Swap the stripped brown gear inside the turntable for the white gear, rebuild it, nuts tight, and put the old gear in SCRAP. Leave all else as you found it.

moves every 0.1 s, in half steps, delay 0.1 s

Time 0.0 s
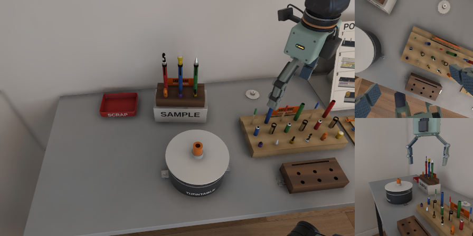C549 R568611363500600500573500568138e610531287

hold
B501502500
B504506501
B507511502
B510517503
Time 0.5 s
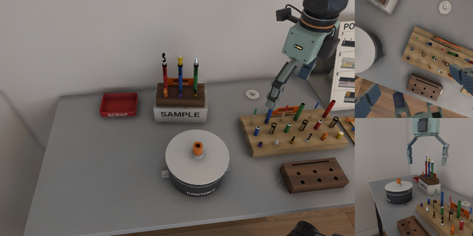C549 R565611362500600500573500568138e607531287

B513523504
B516527504
B519530505
B520533505
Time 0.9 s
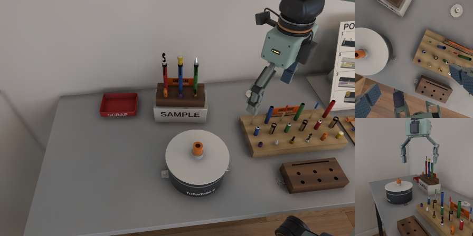C549 R553611359500600500573500569138e598531284

B521535506
B521536506
B521535506
B521534505
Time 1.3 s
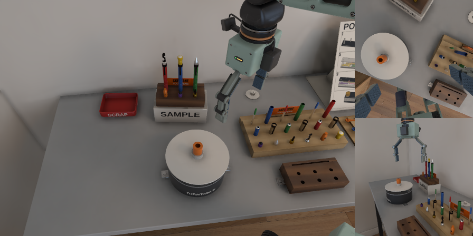C549 R534611354500600500571500570138e580531280

B519532505
B517528504
B515525504
B512520503
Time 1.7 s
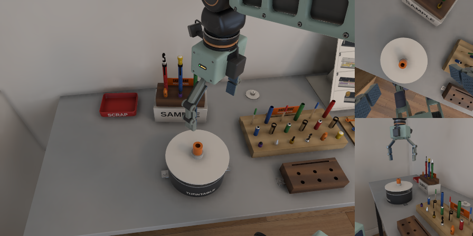C549 R517611350501600500570500571138e564531276

B509515503
B505509502
hold
hold
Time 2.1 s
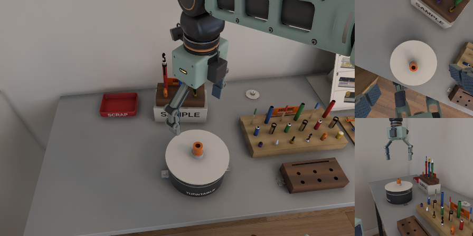C549 R510611347501600500570500572138e556531274

hold
hold
hold
R501514496500500500478
R501528493500500500460
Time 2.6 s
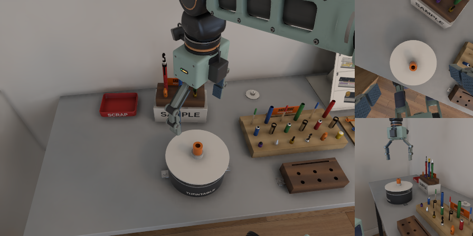C549 R510612348500600500570500572138e556531274

R501532493500500500460
R501532493500500500460
R501532493502500501460
R501532490502500501460
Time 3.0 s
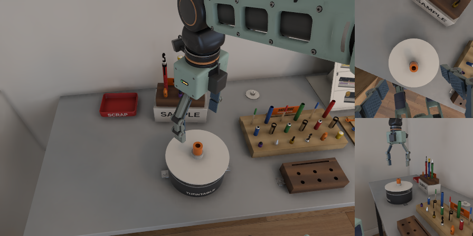C549 R510619346501600500570500572098e556531274

R501532490500500500460
R501528493
R500518497
hold
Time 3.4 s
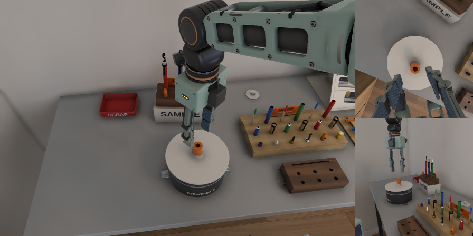C549 R510625344500600500570500572050e556531274

R500500500
hold
R500502500
R503518503
R505534504
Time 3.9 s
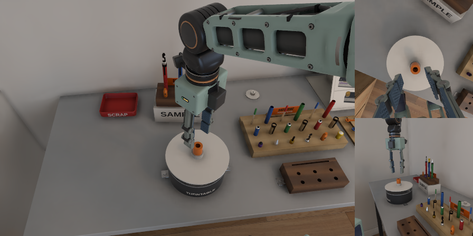C549 R511627344500600500570500572050e556531274

R505546504
R503550500
R502550501
R500548500
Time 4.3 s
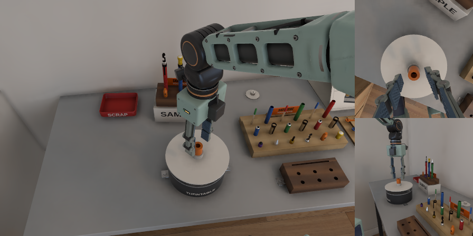C549 R511636345500600500570500572050e554531277

R500544500
R500536500
R500520500
R500506500
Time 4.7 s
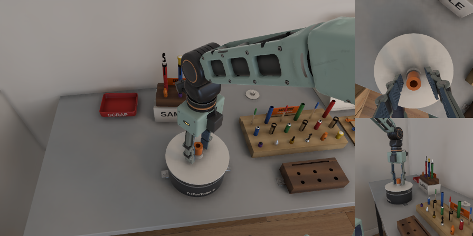C549 R511645345500600500570500572050e552532280

hold
R500500500502498501474
hold
R500500500500500500500
R500500500
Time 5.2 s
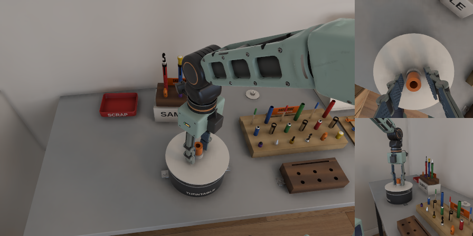C549 R511645345500600501569500572043e552532280

hold
hold
hold
R500500500500500500490
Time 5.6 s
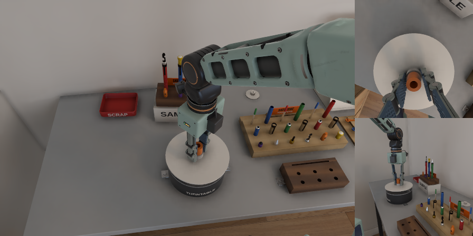C549 R511645345500600500569500572031e552532280

hold
hold
hold
hold
R500478500
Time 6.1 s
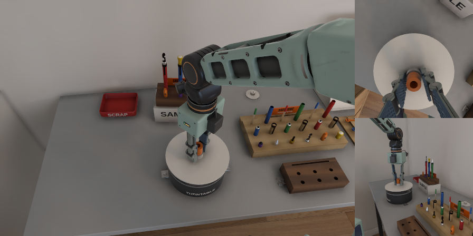C549 R511645345500600500569500572031e552532280

R496458502
R478458510
R456472521
R433488533
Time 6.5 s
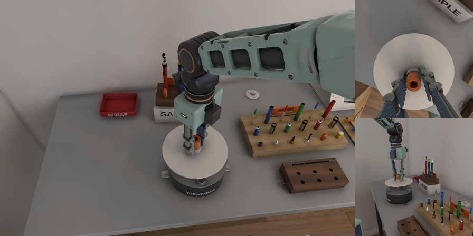C549 R508638346500600501569500572031e553532279

R420498540
R412502543
R410504545
R410510545500500503500
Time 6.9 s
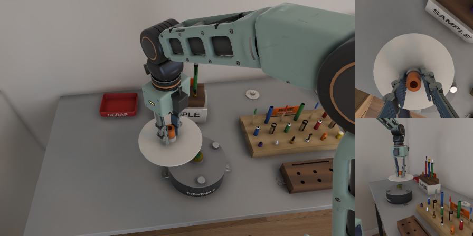C549 R488638357501600500569499572031e540539293

R414520543
R421538538
R433558533
R451576524
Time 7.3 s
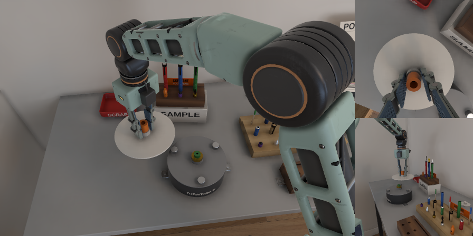C549 R472644364501600499569500572031e530546302

R469586516
R482580509
R492566504
R499544502
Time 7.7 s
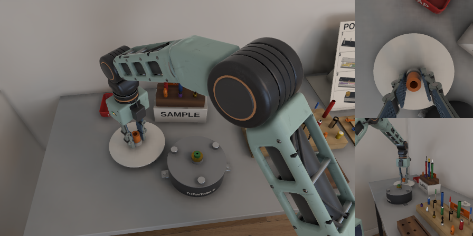C549 R466662368500600500569500572031e522556310

R500528500500500500519
R501512498
hold
hold
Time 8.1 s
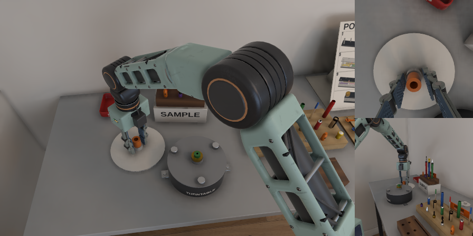C549 R466667368500600500569500572045e520558311

R502500501
hold
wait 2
R500474500
R500446500
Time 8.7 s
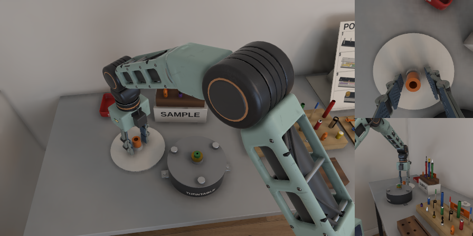C549 R466666368500600500569500572050e521557311

R504426498
R514420493
R541432479
R568450465
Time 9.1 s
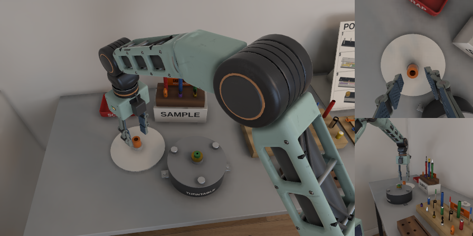C549 R467652367500600500569500572050e524553307

R584462458
R590470455
R594478453
R597482453500500500497
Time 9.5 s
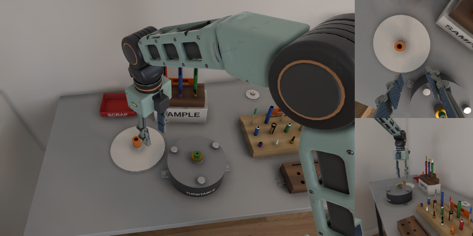C549 R484643358499600500569500572050e537541296

R597484453
R592486455500500497500
R568498465
R545508477
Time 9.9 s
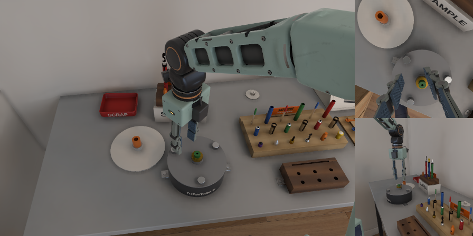C549 R505639348499600501569500572047e551533282

R525508489
R508502496
hold
hold
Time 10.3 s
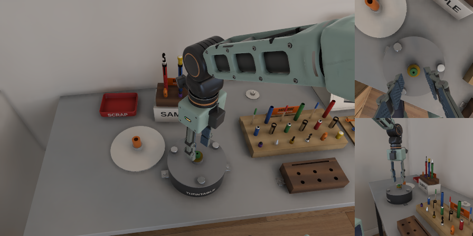C549 R511641345499600501569500572047e554532278

R500516500
R500532500
R499538502
R499532502
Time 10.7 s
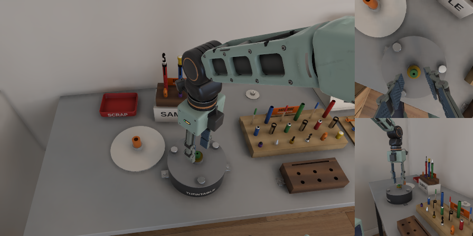C549 R511645345500600500569500572047e552533281

R500520500
hold
hold
R500500500500500500476
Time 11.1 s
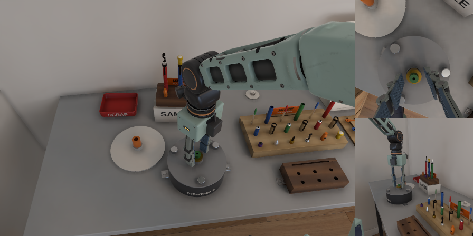C549 R511649345500600500569500572047e551533282

R500500500
hold
hold
hold
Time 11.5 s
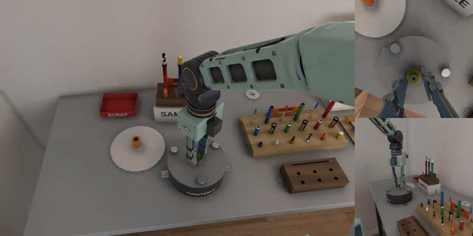C549 R511649345500600500569500572031e551533282

hold
hold
R500500500500500500490
hold
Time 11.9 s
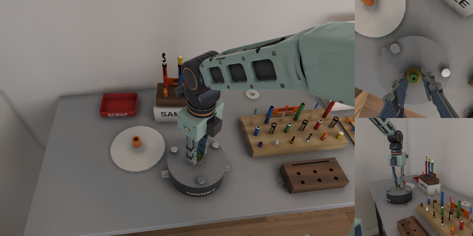C549 R511649345500600500569500572031e551533282

hold
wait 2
R500476500
R502454501
R512450507500496500500
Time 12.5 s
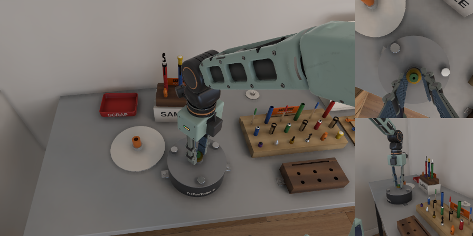C549 R511647345500600500569500572030e552533281

R529462519500490500500
R551482532500480500500
R571500543500472500500
R583514551498468499500
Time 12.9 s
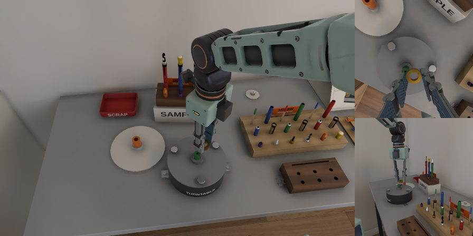C549 R517639349500600500563500578030e555532278

R583522551501466498500
R569534542501468498500
R554548532501468498500
R535572521501468498500
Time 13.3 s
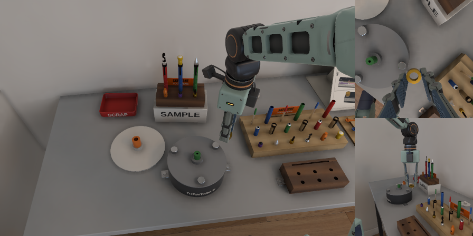C549 R536645360500600500540501592030e556534287

R518588510501468498500
R507586504503472500500
R504570501502478501500
R501546498500486500500
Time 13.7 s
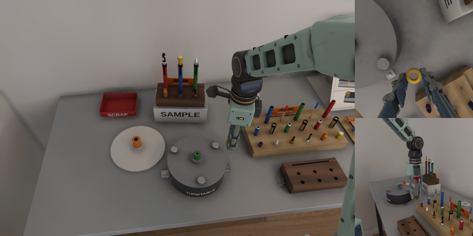C549 R540663362500600500518500598030e554537297

R500528500500494500517
R498512499
hold
hold
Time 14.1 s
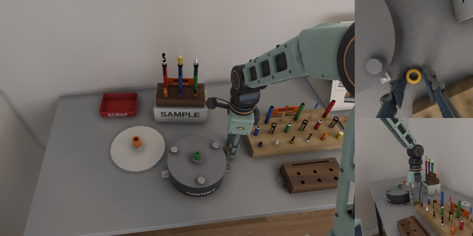C549 R540668362500600500514500599043e553538299

hold
hold
R502474501500524500500
R502446501500552500500
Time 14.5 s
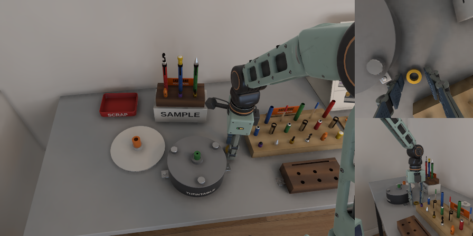C549 R540668362500600500516500599048e553538299

R499420502500578500500
R497410500500596500497
R492418491500604500500
R484436479497604500500
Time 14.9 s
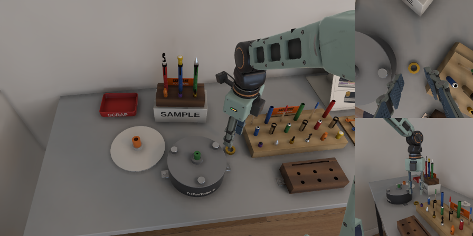C549 R539650362500600501571500571048e554535289

R473460464497604500496
R463478454500606500500
R457488446500606500500
R454492443499604502496
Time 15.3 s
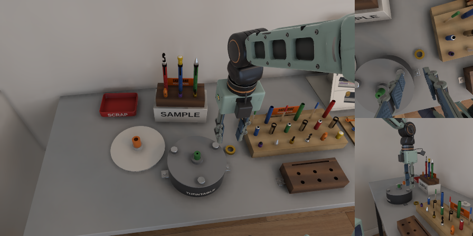C549 R533642353500600501600500500044e556532280

R453492440499606502500
R455492442499604502500
R456492443499604502500
R456494443499606502497
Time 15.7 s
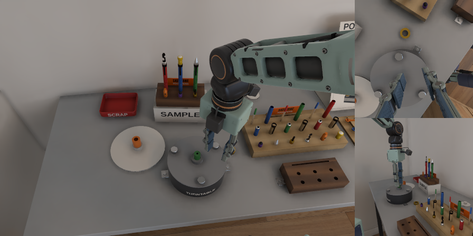C549 R523640340500600501570500429039e558531272

R460502448499604502500
R463512454499604502500
R471526466499592502500
R481532476499578502500
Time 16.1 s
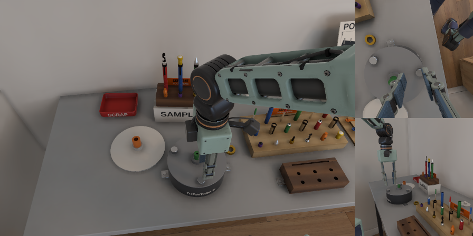C549 R514643329501600501492501400037e559530268

R492522488499544502500
R498508496499516502500
hold
hold
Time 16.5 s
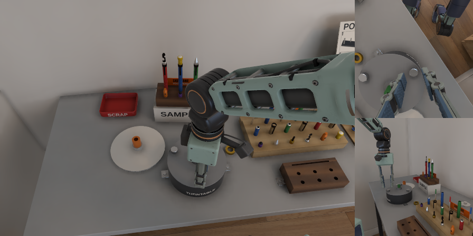C549 R512646327500600500473500404037e559530268

R500512500
R500524500
R500528500
R503524500
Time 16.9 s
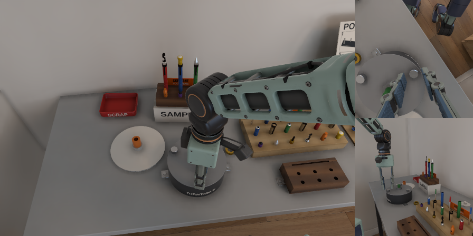C549 R512649328500600500473500404037e557530270

R503514500
hold
hold
R500500500500500500463
hold
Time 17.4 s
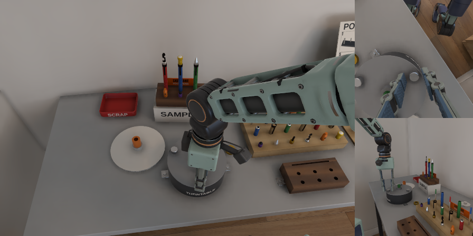C549 R513652327500600500473500404036e556531271

hold
hold
hold
hold
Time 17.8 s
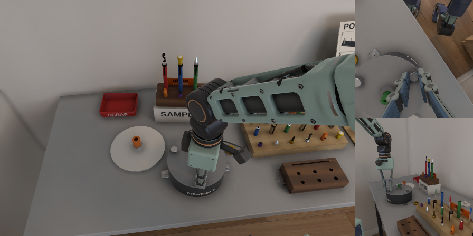C549 R513652327500600500473500404019e556531271

R500500500500492500500
R500500500500450500500
R500500500501404498500
R500500500501388498500
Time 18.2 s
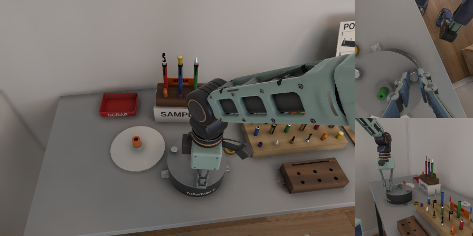C549 R513652327500600500499500400019e556531271

R500500500500384500500
R500500500500382500500
R500500500500380500500
R500500500500382500500
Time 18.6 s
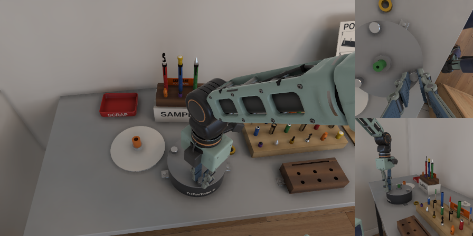C549 R513652327500600500577500436019e556531271

R500500500502382501500
R500500500502380501500
R500500500500380500500
R500500500500382500500
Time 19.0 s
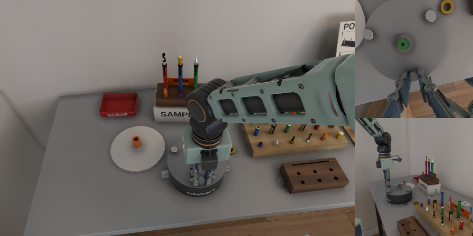C549 R513652327500600500595500531019e556531271

R500500500500382500500
R500500500500380500500
R500500500502382501500
R500500500502382501500
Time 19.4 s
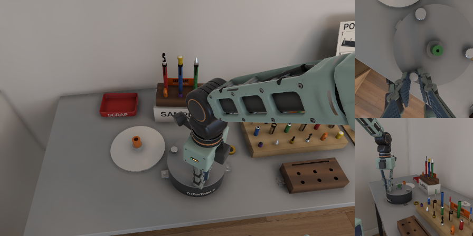C549 R513651327500600500536500593019e556531271

R500500500501382498500
R500498500501382498500
R500498500503380500500
R500498500502380501500
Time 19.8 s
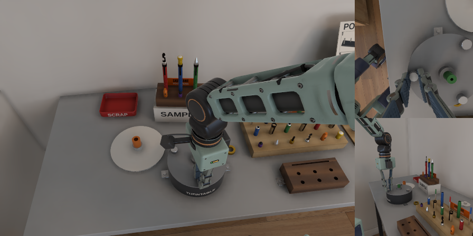C549 R513651327500600500450500587019e556531271

R500498500500380500500
R500498500503380500500
R500498500502390501510
R500498500500434500509
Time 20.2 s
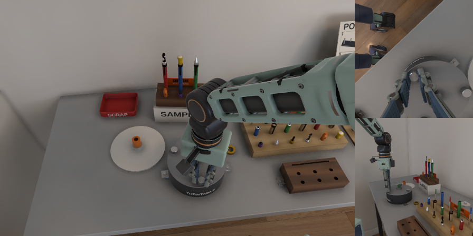C549 R513651327500600500402500518022e556531271

R500500500500490500500
R500502500500550500500
R500500500500596500500
R500500500500616500500
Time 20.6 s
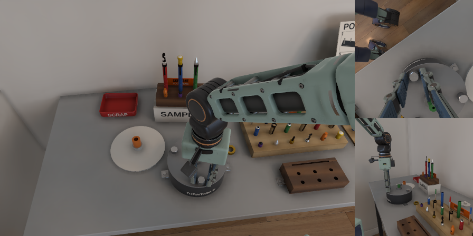C549 R513651327500600500410500544028e556531271

R500500500500618500500
R500500500500620500500
R500500500500616500500
R500500500499618502500
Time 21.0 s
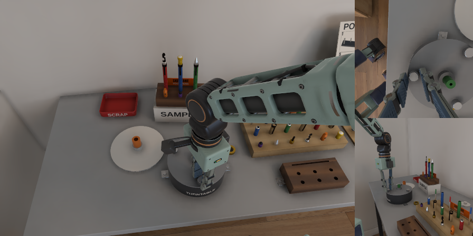C549 R513651327500600500467500594028e556531271

R500500500499618502500
R500500500500620500500
R500500500500618500500
R500500500500618500500
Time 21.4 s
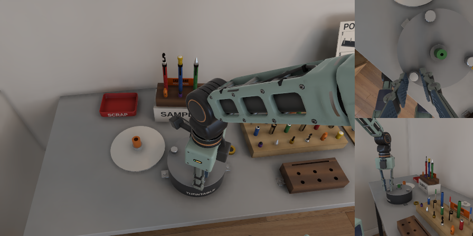C549 R513651327500600500562500578028e556531271

R500500500499616502500
R500500500499618502500
R500500500500620500500
R500500500500616500500
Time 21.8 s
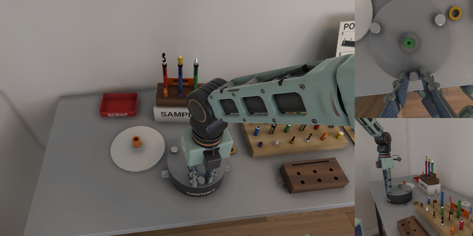C549 R513651327500600500599500512028e556531271

R500500500499616502500
R500500500499616502500
R500500500500616500500
R500500500500618500500
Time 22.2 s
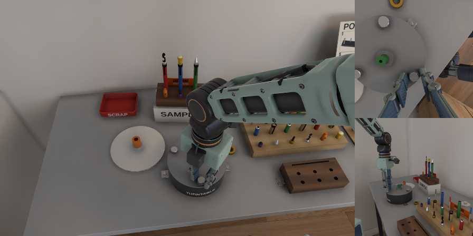C549 R513651328500600500572500431028e556531271

R500500500500618500500
R500500500500618500500
R500500500500610500487
R500500500499568502500
